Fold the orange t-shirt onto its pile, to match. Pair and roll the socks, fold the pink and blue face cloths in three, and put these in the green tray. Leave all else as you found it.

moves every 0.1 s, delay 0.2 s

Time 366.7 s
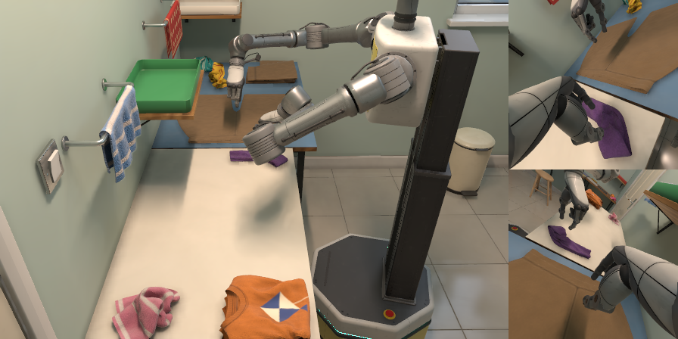C535 R488711685500600499482499402022t514524634i516578636m507547580r489543572e575655726 L521723626498600501586502449027t514479634i517419635m507453580r489457572e512671529

L506503496506505511500e506508491
L504502498504503507500
hold
L501500499
hold
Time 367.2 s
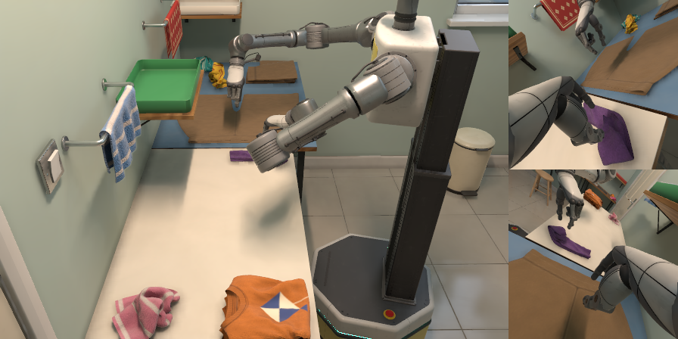C535 R488711685499600500482499402022t514524634i516578636m507547580r489543572e575655726 L523725625482598512581521445030t513481634i517417635m507453580r489457572e515675525

L501499499
Rt501508500i500512500m499499505r500500501
Rt505531497i500537495m498510533r500499517
Rt511556486i504560482m495555555r497528551
Rt514569469i510557475m498604533r493583550
Ri510539475m500602499r493606518
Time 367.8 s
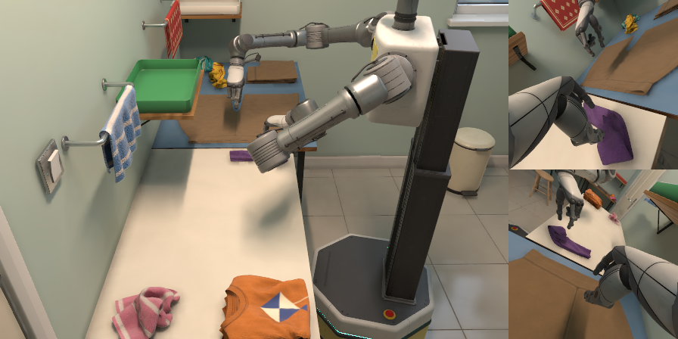C535 R488711685500600500482499402018t517542634i516603634m506550602r489541583e575655726 L523725625483598512581521445030t513481634i517417635m507453580r489457572e515675525

Rt506524482i509517486r496580487
Rt502508492i504505495
Rt500501498i503496504m500499501r499509492
Rt499497500i502489510m500447521r501476514
Rt499492499i503476518m501395499r505417512
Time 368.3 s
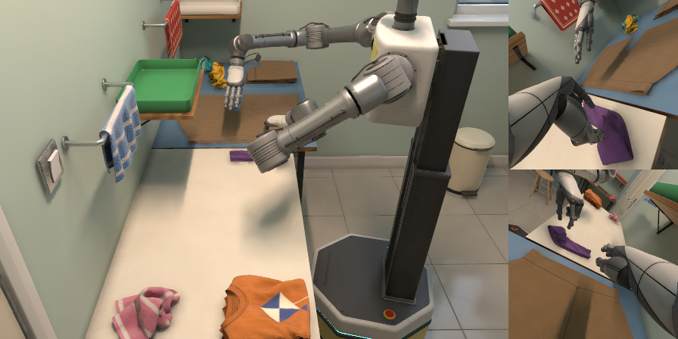C535 R488711685499600500482499402039t530601604i528652608m505660616r482650612e575655726 L523725625483598512581521445030t513481634i517417635m507453580r489457572e515675525

Rt498486498i502473518m501396454r508392471
Rt498487499m500439437r506423440
Rt499492500i500490505m500485458r503473442
Rt499495502i500495502
Rt500498500
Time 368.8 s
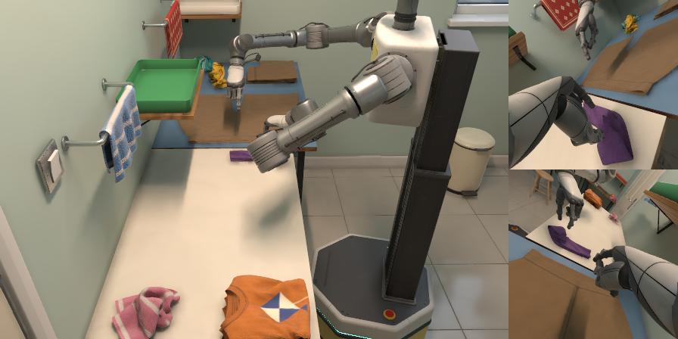C535 R488711685500600500482499402000t528589602i531622629m506543580r489540579e575655726 L523725625483598512581521445030t513481634i517417635m507453580r489457572e515675525

R503500498i500499501r500500498 L501500498t500499500i500501500
R514504496498502500500m500500497r500500499 L504503496500502500500t500496500i500503500r500500499
R526509494496504501500t500499500 L507506493500504499500t500499500i499501500r500500499
R533512493495505501500 L509508492499505499500t500498500i500501500
R534512492494504501500m501500497 L508509491499504499500t500494499i500506499m500500498r500500499
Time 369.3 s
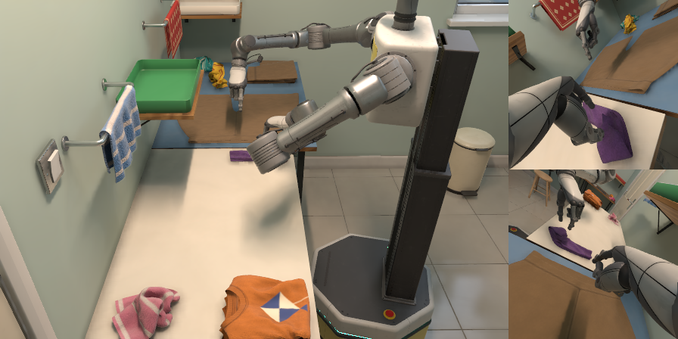C535 R491713684500600498480498402000t527586602i531619631m505543575r489541564e577656727 L524726624483598512580521444027t514479634i517419635m507453580r489457571e515675524

R533513491494504501500 L508509491499504499500t500501500i500501500m499500500r500500501
R532513491494505501500 L507509491499505499500t500496500i500504500m500500499r500499500
R532513492494505501500 L508509491500505499500t500501501i500499501m500500501r500500501e499496491
R532513492494504502500m500500497 L507509492500505499500t500498500i500502500e500497491
R529514490494505502500 L505509494499504499500t500501500i500499500e501499494
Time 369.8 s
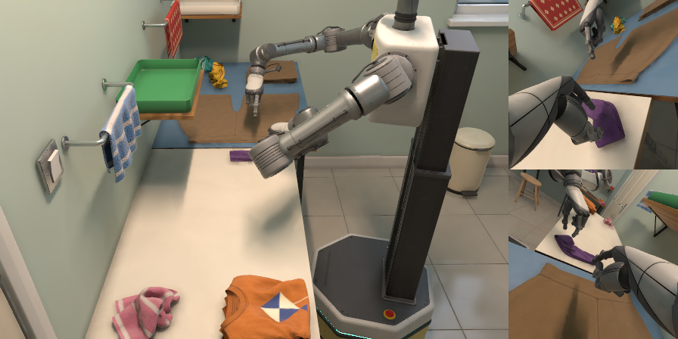C535 R508720679496599488472488405000t527586601i531619631m506543573r489541563e595661734 L528731620486598511575518437023t514476634i516422635m507453579r489456571e516675519

R526515488494505502500 L503509496499503498500t500501500e501499496
R525515487494505502500 L502509498499502498500e500499498
R524515488494505502500m500500497 L501510498499502499500
R524515488494506502500e525508500 L501510498499502499500
R523514488494505502500e523507500 L502509497499502499500
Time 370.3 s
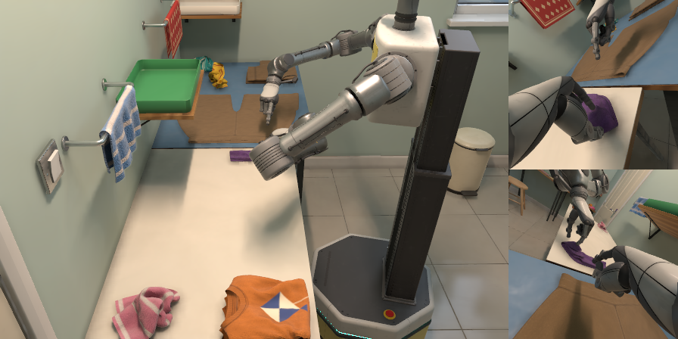C535 R522728674491597478464476410000t527585602i531619631m506543572r489541563e612666736 L530736618489599511572515432024t514477634i516421635m507453580r489457571e517675516

R515509491496503502500 L502505498
hold
R500499499500500500500
hold
L500501499
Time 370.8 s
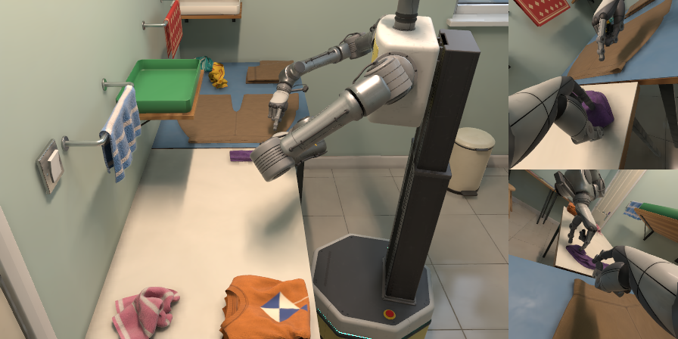C535 R529733670487595472460469414000t527585602i531619631m505543570r489541563e622669736 L530739618490599510570514430024t514477634i516421635m507453580r489457571e517676516

L500506499
L500511499
L500509499
L501504499
hold
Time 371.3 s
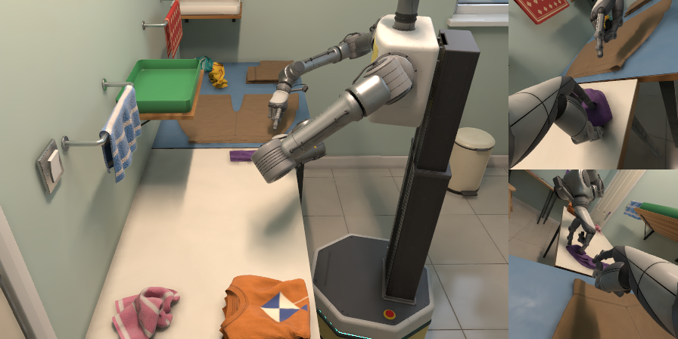C535 R529733670487595472460470414000t527585602i531619631m505543570r489541563e622669736 L530742618490599510570514430024t514477634i516421635m507453580r489457571e518677516

L500502499
hold
L501501499t500499500i500501500
hold
Lt500494499i500506499m500500499r500500498
Lt501489498i501510498m500500496r500500497
Lt501487498i501512498r500500497
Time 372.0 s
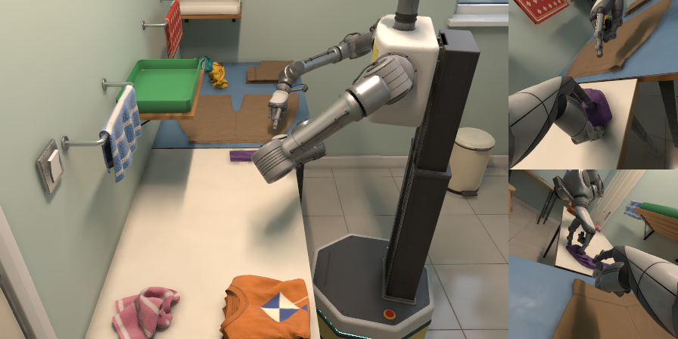C535 R529733670487595472460470414000t527585602i531619631m505543570r489541563e622669736 L530742618490599510570514430023t514476634i517422635m507453580r489457571e518677516

Lt500490498i501510498m500500497r500500497
L500501499t499496500i500505500m500500497r500500497
Lt499500501i500501501m500500497r500500497
Lt499503501i500499501m500500497r500500497
Lt499502501i499499501m500499497r500499498
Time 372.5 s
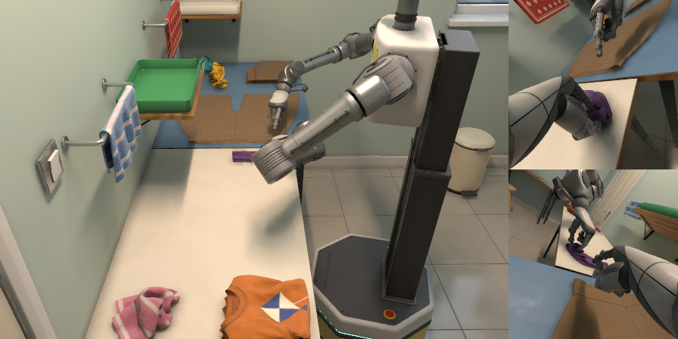C535 R529733670487595472460470414000t527585602i531619631m505543570r489541563e622669736 L530743618490599510570514430004t516463632i517433634m507453574r489457566e518677516

Lm500499499
Lt499502501i499497501m500500502r500499501
L500502499t499505501i499495501m500502504r500501505
Lt499506501i499493501m500503505r500501506
L500501498t499507501i500493501m500500507r500501506
Lt499507501i500494501m500498505r500500503
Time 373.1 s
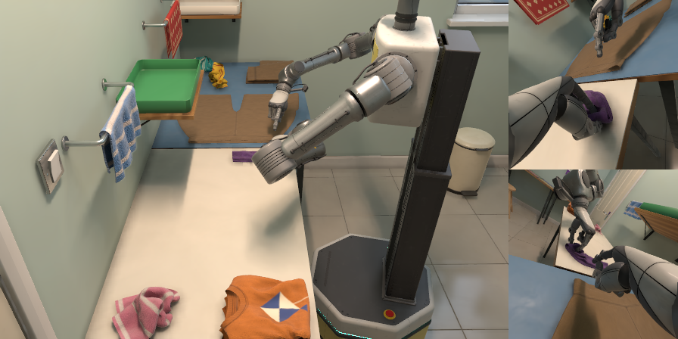C535 R529733670487595472460470414000t527585602i531619631m505543570r489541563e622669736 L530743618490599510570514430008t516467634i517432635m507453573r489456566e518678515

Lt499507501i500495501
Lt499507500
Lt499503500i499500500
Lt500497500i500504499
L501501499t501491499i501509498m500500498r500500498
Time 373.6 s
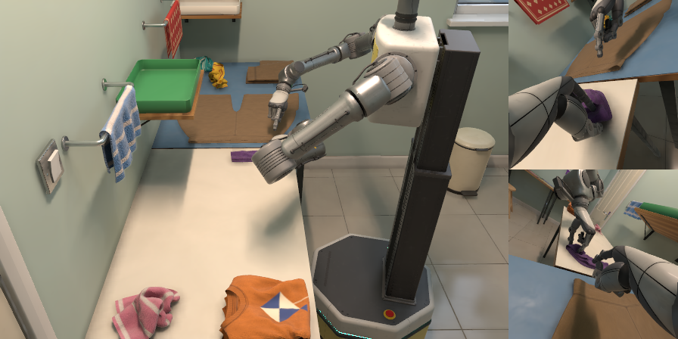C535 R529733670487595472460470414000t527585602i531619631m505543570r489541563e622669736 L530742618490599510570514430016t515470634i517425636m507453580r489457571e518677515

Lt501487497i501513497m500500496r500500497
Lt501489497r500500497
Lt500492498i501508498m500500497r500500497
L501501498t500496499m500500497r500500497
Lt499496499i501505499m500500497r500500497
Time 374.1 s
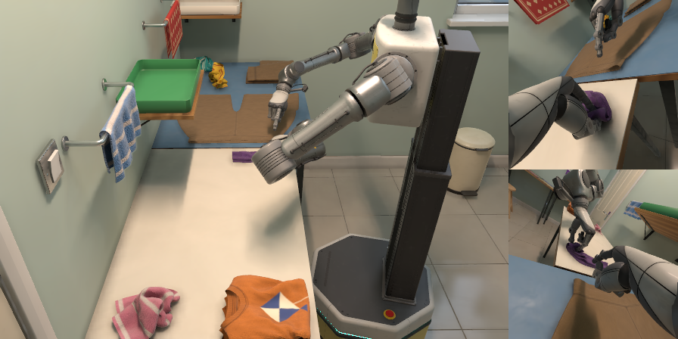C535 R529733670487595472460470414000t527585602i531619631m505543570r489541563e622669736 L530743618490599510570514430000t517460632i517435633m507453576r489457569e518678516

Lt499497499m500500497r500500497
L500501499t499499500i500503500m500500497r500499497
Lt499497500i500504499m500500497r500499497
Lt500495499i501505499m500500497
Lt500494499i501506499m500499497r500499498
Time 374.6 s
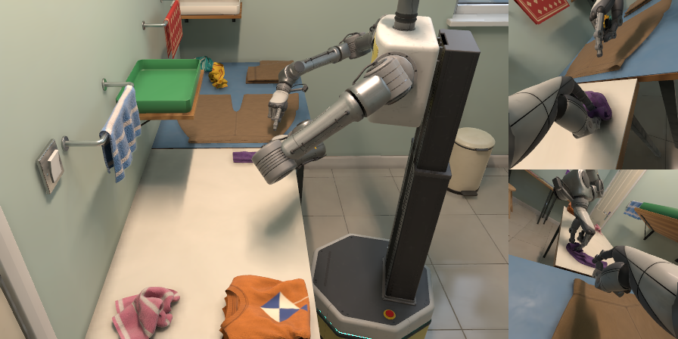C535 R529733670487595472460470414000t527585602i531619631m505543570r489541563e622669736 L530743618490599510570514430000t517459632i517436633m507453572r489456564e518678515

Lt500494498
Lt500494498i501507498r500499499
Lt500493498i501508498r500498499
Lt500493498
Lt500493498
Lt500492498
Lt500492498i501508497
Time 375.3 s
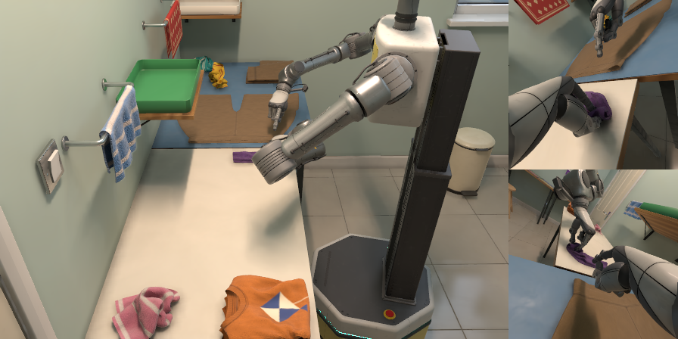C535 R529733670487595472460470414000t527585602i531619631m505543570r489541563e622669736 L530742618490599510570514430000t517458633i517437634m507452568r489453560e518678515

L501501498t500492498
Lt500492497i501509497
Lt500492497
Lt500492497
Lt500492497
Lt500492497
L500501499t500492497
Lt500492497
Lt500492497
Lt500492497
Lt500492497
L500499499t500492497
L499495500497500497500t500492497
L498492501494501494500t500492497
L498489502493501493500t500492497
L498487503493500493500t500492497
L496489504492499492500t500492497
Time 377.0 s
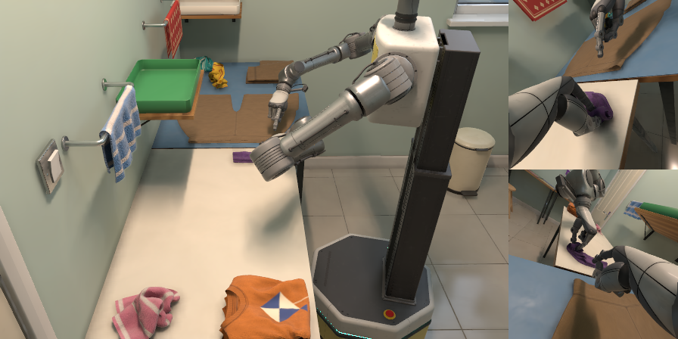C535 R529733670487595472460470414000t527585602i531619631m505543570r489541563e622669736 L529741618494600506570508429000t517457633i517437634m507452568r489453560e516675517

L496492504491499491500t500492497
L495492504491498491500t500492497e486477519
L495492504491498491500t500492497
L495493504491497490500t500492497
L496494504491497490500t500492497
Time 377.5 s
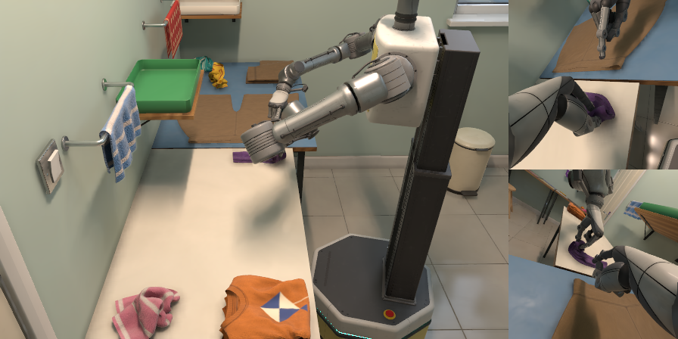C535 R529733670487595472460470414000t527585602i531619631m505543570r489541563e622669736 L528736620509599491571487431000t517457633i517438634m507452568r489453560e509665525

L496493504491498490500t500492497
L495493504491498490500t500492498
L495493504491498490500t500492498
L496494504492498491500t500492497
L497495502495498495500t500491497
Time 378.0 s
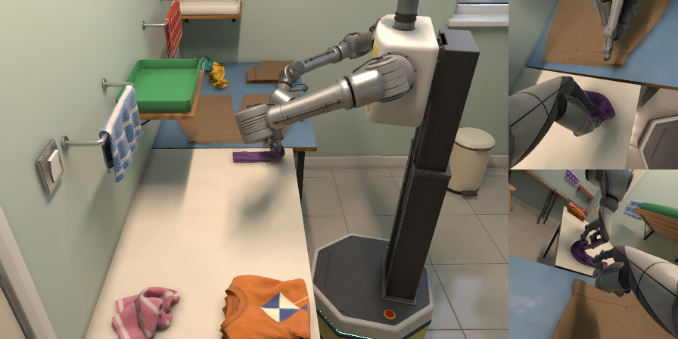C535 R529733670487595472460470414000t527585602i531619631m505543570r489541563e622669736 L526733622528593476570463438000t517458633i517438634m507452568r489453560e505655534

Lt500491497
L501499499500500500500t500491497
Lt500491497
Lt500491497
Lt500491497
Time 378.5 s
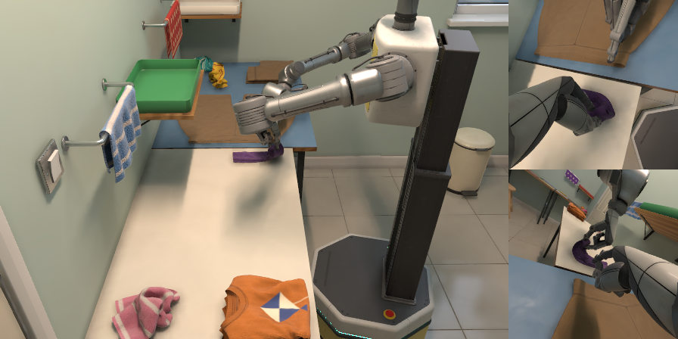C535 R529733670487595472460470414000t527585602i531619631m505543570r489541563e622669736 L525731623536588469567453443000t517458633i517438634m507452568r489453560e504652539

L499500500498499497500t500491497
L496501502495497493500t500491497
L494501503493496491500t500491497
L494501503492496490500t500491497e499493518
L494501503492496489500t500491497
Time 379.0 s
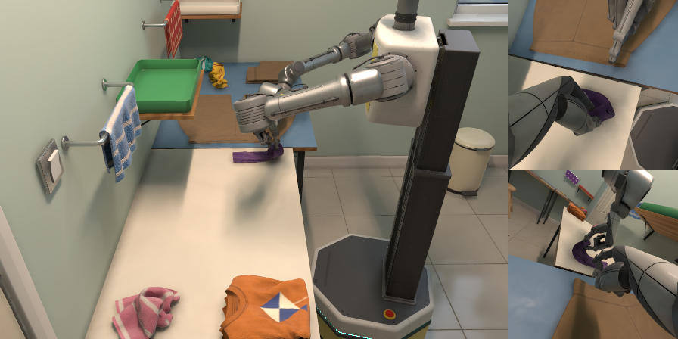C535 R529733670487595472460470414000t527585602i531619631m505543570r489541563e622669736 L524732624542584466565446447000t517458633i517438634m507452568r489453560e504652541

L494500504493496490500t500491497
L495501503493496490500t500491497
L495501503493496490500t500491497
L495502503493496490500t500491497
L494504502494496490500t500491497
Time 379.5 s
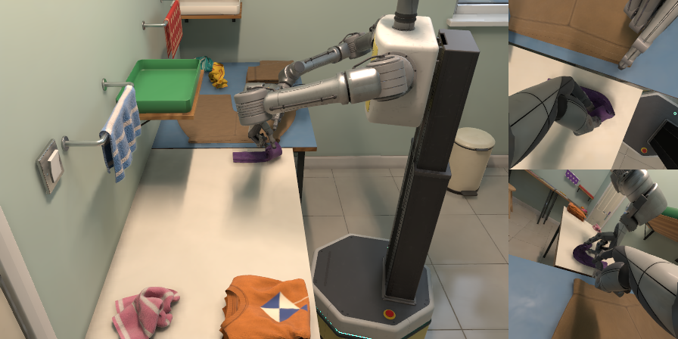C535 R529733670487595472460470414000t527585602i531619631m505543570r489541563e622669736 L521732625560569459556427461000t517458633i517438634m507452568r489453560e504650549

L495506501494495490500t500491497
L495506500494495490500t500491497
L496505500494495490500t500491497
L496505501495496490500t500491497
L496506501495496490500t500491497
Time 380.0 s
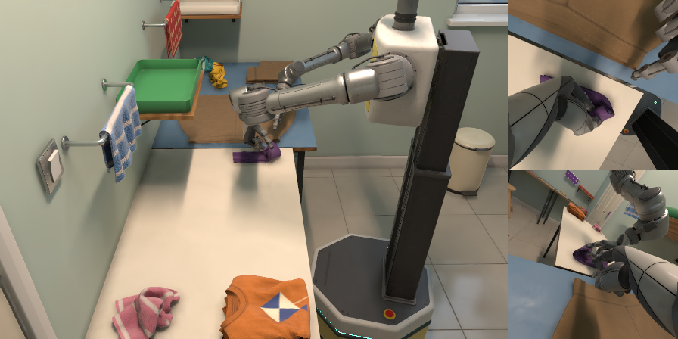C535 R529733670487595472460470414000t527585602i531619631m505543570r489541563e622669736 L519734627575551458544414475000t517458633i517438634m507452568r489453560e507654558

L496506500495495490500t500491497
L497504500496496493500t500491497
Lt500491497
Lt500491497
Lt500491497
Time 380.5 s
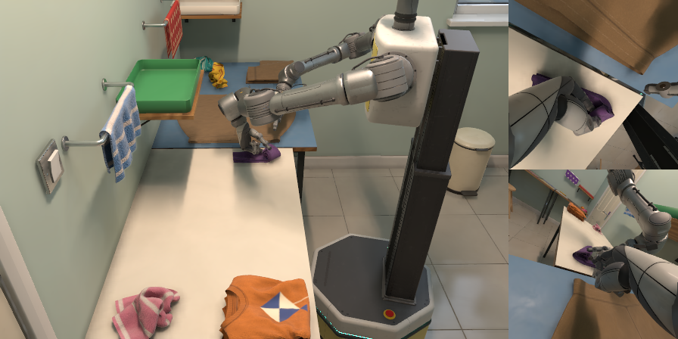C535 R529733670487595472460470414000t527585602i531619631m505543570r489541563e622669736 L517737628585534460531406485000t517458633i517438634m507452568r489453560e512659566

Lt500491497
Lt500491497
R501499496 Lt500491497
R501500487500501500500 Lt500491497
R500501480500502500500 L501499498500500501500t500491497
R500502476500503500500 Lt500491497
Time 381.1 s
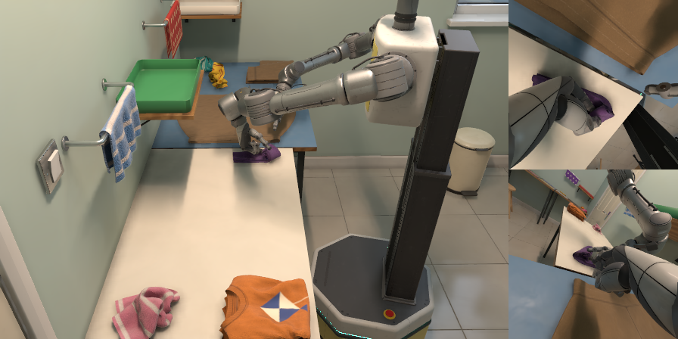C535 R529733669487595472460470414000t527585602i531619631m505543570r489541563e622669736 L517737628585534460531406485000t517458633i517438634m507452568r489453560e512659567

R501502476500503501500 Lt500491497
R501502477500503501500 L502499499500500501500t500491497
R501502477 L502499499501500502500t500491497
R501505479500502500500 L500499499502500503500t500491497
R501507480500503500500 L499500500502500504500t500491497
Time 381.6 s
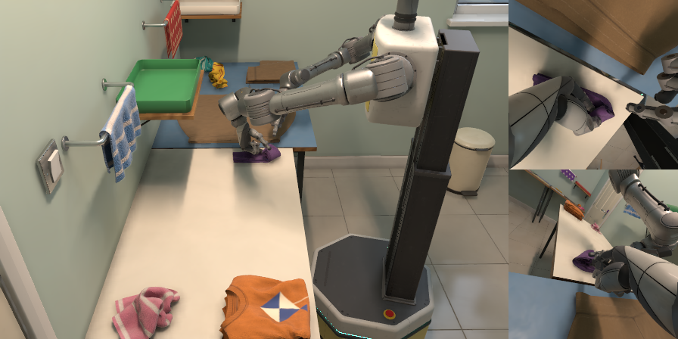C535 R529734658486595473456469416000t527585602i531619631m505543570r489541563e621674734 L517737628585535460532406485000t517458633i517438634m507452568r489453560e511659566

R500508482500503500500 L499500500502500504500t500491497
R500510484500502501500 L499501500502500505500t500491497
R500515489 L499502500503500507500t500491497
R499517494 L499502500504500508500t500491497
R499515498 L500501499503500505500t500491497
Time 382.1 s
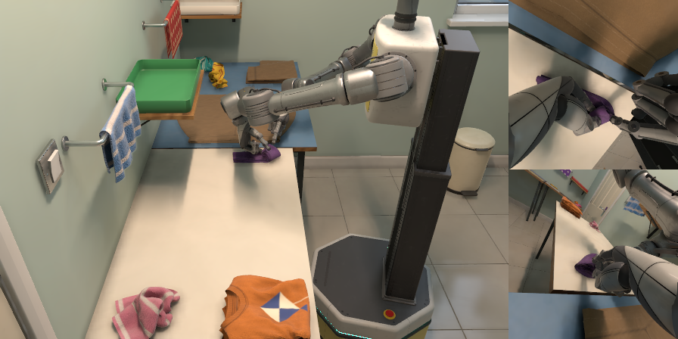C535 R529738649485595473452469418000t527585602i531619631m505543570r489541563e620683728 L516737628582542461539409482000t517458633i517438634m507452568r489453560e510658564

R500510499 Lt500491497i501509497
R501505499 Lt500491497
Lt500491497
Lt500491497
Lt500491497
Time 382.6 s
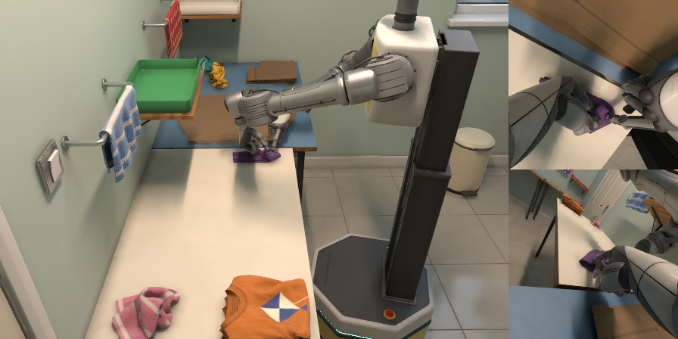C535 R528745648484595473452469418000t527585602i531619631m505543570r489541563e620686726 L516739628578550463545413479000t517458633i517438634m507452568r489453560e509657561

Ri500499500 Lt500491497
R500499499 Lt500491497
L500499498500500501500t500491497
R500499499 Lt500491497
Lt500491497
Lt500491497
Lt500491497
Lt500491497
Lt500491497
Lt500491497
Lt500491497
Lt500491497
Lt500491497
Lt500491497
R500500499 Lt500491497
R501502499 Lt500491497
R501504499500500499500 L501499499501500499500t500491497
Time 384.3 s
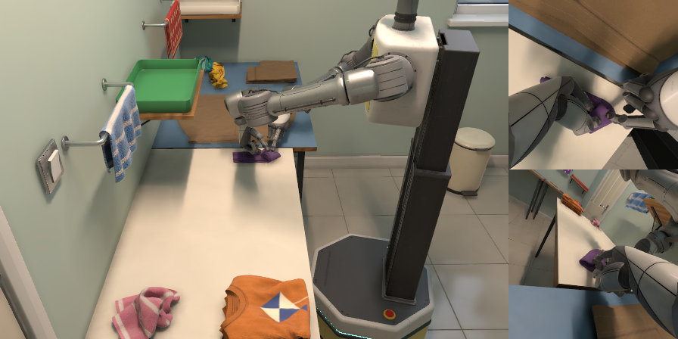C535 R528745648484595473452469418000t527585602i531618631m505543570r489541563e620686726 L516739628578550463546414479000t517458633i517438634m507452568r489453560e509657560

R501503499 L501498499t500495499i501505499m499500502r500502503
L500497499t499503500i500499500m499501508r500501505
L500496499t498510501i499493501m499500508r500503509e499495503
L499495499500499501500t498511501i499492501m500501505r500501506
L493491502502499506500m500500502r500501505
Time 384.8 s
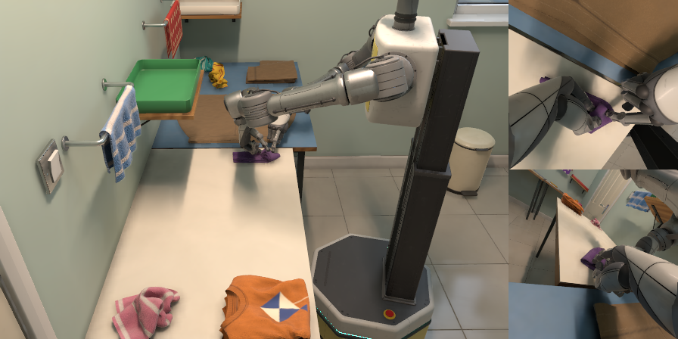C535 R528746648485595473452469418000t527585602i531619631m505543570r489541563e619686725 L516738628578550463545413478000t517458634i517437635m507452571r489455563e509657560

L488488505505500511500t500503500i500499500m500500502r500501503
Ri499500500 L491487504506501512500t500501500i500499500m500500502r500501502
L496488501506502512500t500501500m500500502
L499488500506503511500m500500502
L499488499506503511500t500502500i500498500m500500502
